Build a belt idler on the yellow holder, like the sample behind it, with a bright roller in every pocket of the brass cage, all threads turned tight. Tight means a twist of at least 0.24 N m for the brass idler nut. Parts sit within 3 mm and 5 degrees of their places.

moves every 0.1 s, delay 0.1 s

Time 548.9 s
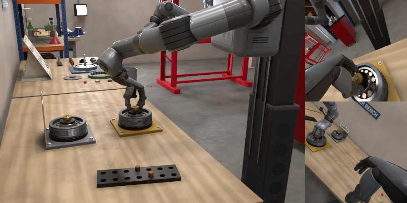C518 R492558657500600500412500453071t517503624i528590625m506590625r487540567e596542668 L481603549500600499433499426033t517479624i526429625m506429625r487460567e518523475

L501500499501458500500t500496500i500499500m500505500
L501499500502478500500t500501500i500499500m500505500
Lt500495499i500504499m500503499
Lt501488497i499508498m500506497r500500497
Li499507499m500504498
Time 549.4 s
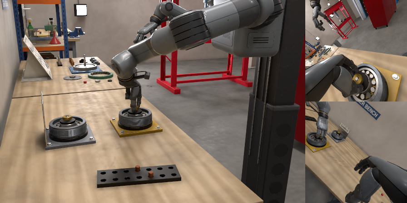C518 R492558657500600500412500453071t517503624i528590625m506590625r487540567e596542668 L482603549500600500484500401030t517477624i526429625m506432625r487460567e524520461

L500500500500509501500t501487497m500505498r500500497
L500500500500529501500t501487497r500500497e490506521
L500500501500545500500i499507498r500500497
L500500501500551500500t501487497m500507497r500500497
L500499501500552500500t501485496i499508498m500508497r500500497e484502547
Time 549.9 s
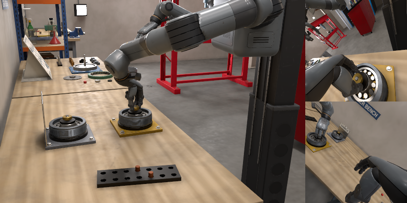C518 R492558657500600500412500453071t517503624i528590625m506590625r487540567e596542668 L481603549499600500457500410026t517475623i526431625m506432625r487460562e520522469

L500499501499553500500t501483496i499509498m500508497
L500499501499552501500r500499498
L501499500499551501500r500499498e493497545
L501499500499552501500
L500499500499552501500
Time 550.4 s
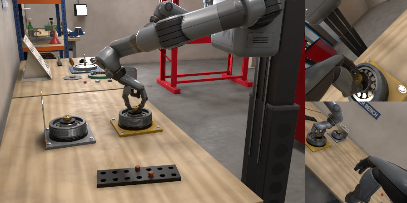C518 R492558657500600500412500453071t517503624i528590625m506590625r487540567e596542668 L481603549500600501402500482026t517475623i525431624m506433624r487459558e514523494

L500499500499552501500t501490498i500505499m500504499e499492525
L500499500499552501500t500499500i500501500m500501500r500500501
L500499500499542501500t500501500i500499500m500499500
L500499500499522500500t500501500i500499500m500498500
Lt500502500i500498500m500498500
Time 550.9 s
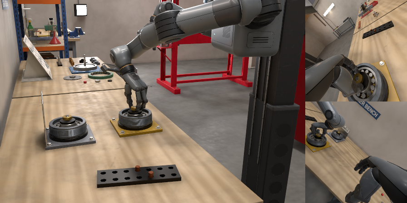C518 R492558657500600500412500453071t517503624i528590625m506590625r487540567e596542668 L482603550500600500432500573028t517476624i526430625m506432625r487459558e513520505

Lt500502500i500498500m500497500
L500501500500500501500t500505500i500495500m500494500r500501503
Li500497500r500501505
Li500498500r500501506
Lt500501500r500500505
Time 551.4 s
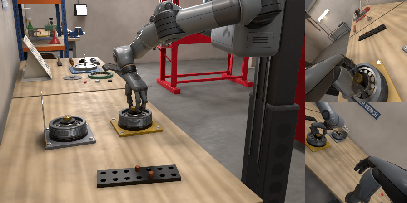C518 R492558657500600500412500453071t517503624i528590625m506590625r487540567e596542668 L482603550500600500436500577039t517481624i526426625m506426625r487460561e513520505

L500500499500490500500
L500500499500471500500r500500502e500503498
L500500499500455500500r500500501
L499499500501449500500
L499500499501448500500e500505474
